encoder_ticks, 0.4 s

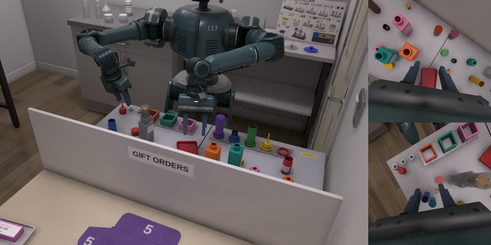R joints 87 45 -79 89 -75 105 -109, 453 -216 151, -29 13 -95, 41 91 0, 45. L joints 104 18 -104 70 -89 78 62, 609 99 170, 29 5 -96, 17 -99 -1, 48. Torso joints 399. Base. Camera 1479 262 795, -81 -18 -56, -24 97 3
3033,2556,1150,3056,1194,3243,809,45,3236,2251,865,2846,1037,2935,2749,48,399,0,0,2048

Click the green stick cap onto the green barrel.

3071,2517,1017,2919,1174,3259,430,45,3140,2101,859,2612,994,2829,2608,48,397,0,0,2048
